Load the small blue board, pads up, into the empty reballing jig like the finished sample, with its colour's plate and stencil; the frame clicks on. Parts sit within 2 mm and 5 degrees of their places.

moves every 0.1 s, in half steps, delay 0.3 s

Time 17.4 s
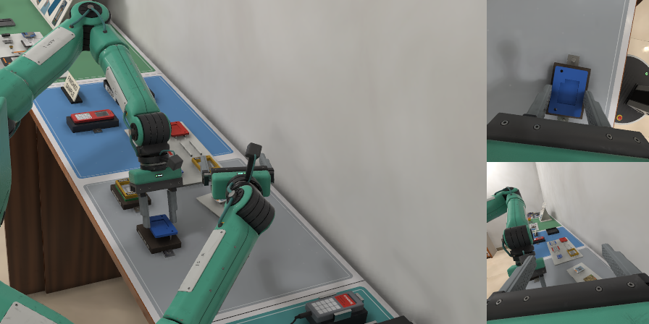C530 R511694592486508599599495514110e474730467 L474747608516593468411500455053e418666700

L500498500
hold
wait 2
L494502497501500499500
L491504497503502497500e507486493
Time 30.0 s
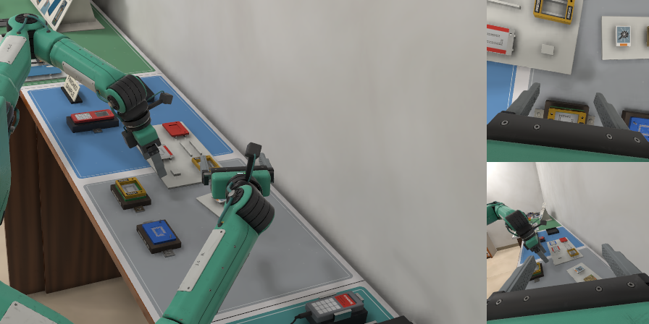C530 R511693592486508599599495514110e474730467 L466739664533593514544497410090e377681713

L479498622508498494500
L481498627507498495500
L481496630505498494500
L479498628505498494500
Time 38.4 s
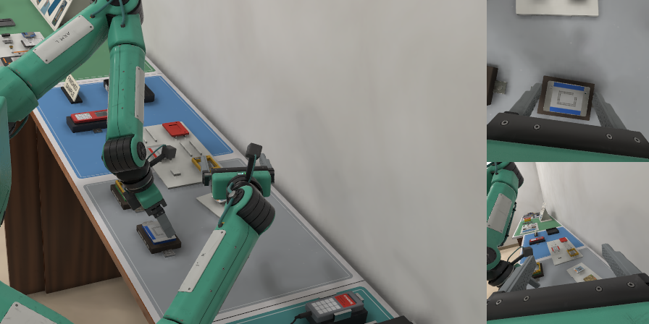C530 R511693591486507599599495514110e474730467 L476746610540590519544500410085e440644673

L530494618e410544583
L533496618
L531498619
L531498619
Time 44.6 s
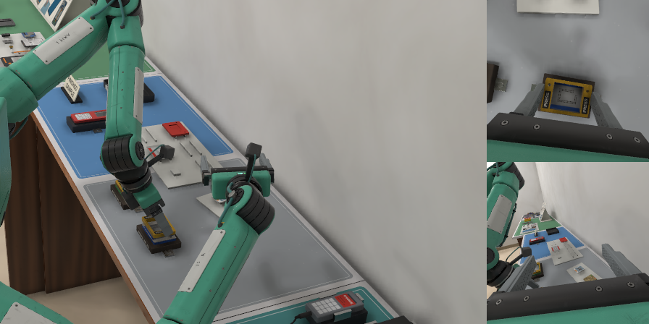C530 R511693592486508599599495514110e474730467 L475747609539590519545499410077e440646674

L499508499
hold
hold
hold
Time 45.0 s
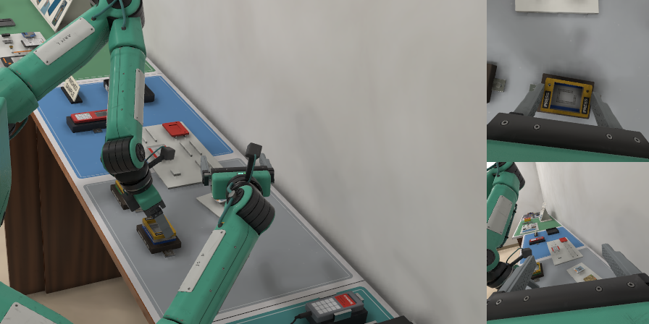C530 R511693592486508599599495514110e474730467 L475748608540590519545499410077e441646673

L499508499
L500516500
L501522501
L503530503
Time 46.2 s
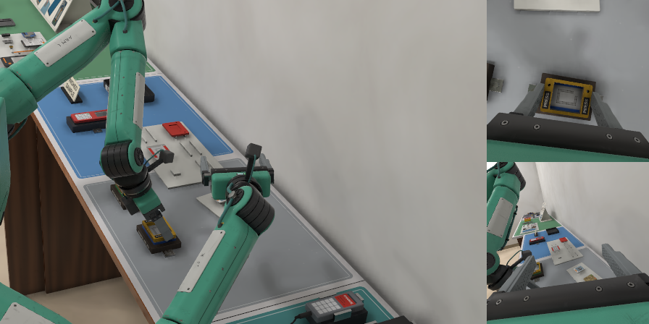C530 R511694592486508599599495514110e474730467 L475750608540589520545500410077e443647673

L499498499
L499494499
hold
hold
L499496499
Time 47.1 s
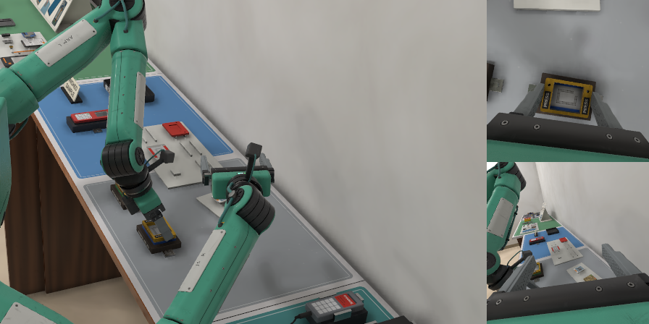C530 R511693592486508599599495514110e474730467 L475750608540590519545500410078e442647673

hold
L497490497
L496476499500500500520
L490452499
L482428499
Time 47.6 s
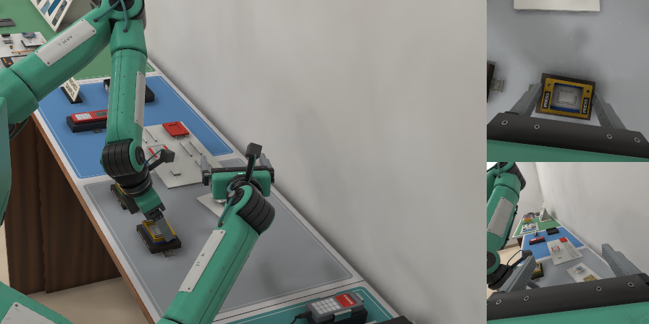C530 R511693592486508599599495514110e474730467 L475749608540590519545500410085e442647673

L465408500
L449404502e430456528
L448418503
L456438503
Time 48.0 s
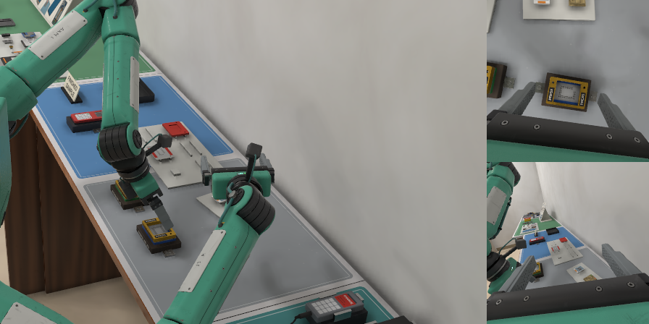C530 R511693592486508599599495514110e474730467 L473738608540590519545499410105e436641675

L476468499
L490488499
hold
hold
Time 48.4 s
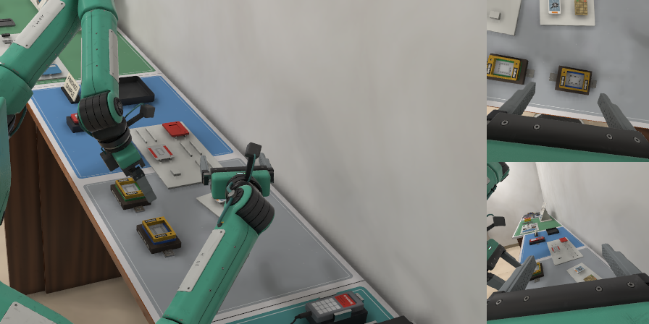C530 R511693592486508599599495514110e474730467 L463722609540590519544499410105e423633680

hold
hold
hold
hold
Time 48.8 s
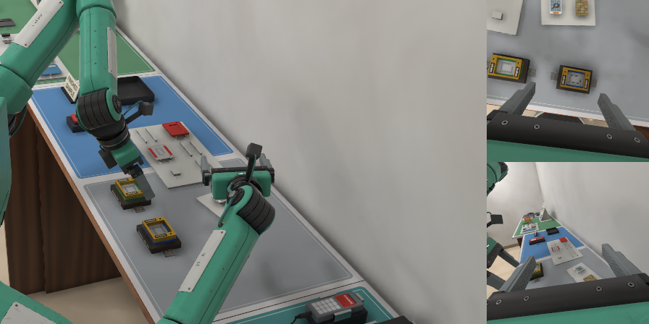C530 R511693592486508599599495514110e474730467 L463722609540590519545500410105e421632680

hold
hold
hold
hold
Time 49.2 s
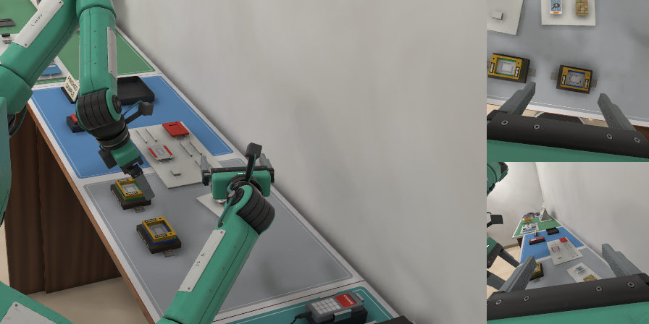C530 R511693592486508599599495514110e474730467 L463722609540590519545500410105e421632680

hold
hold
hold
hold
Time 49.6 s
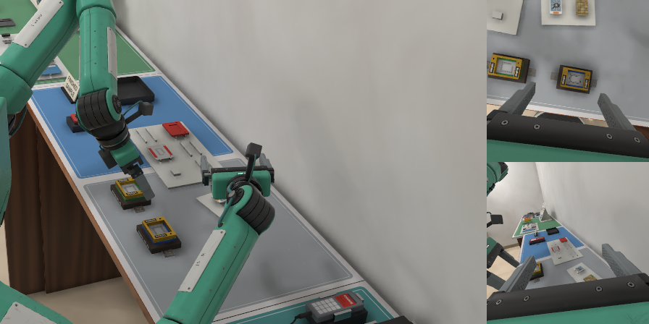C530 R511693592486508599599495514110e474730467 L463722609540590519545500410105e421632680

done
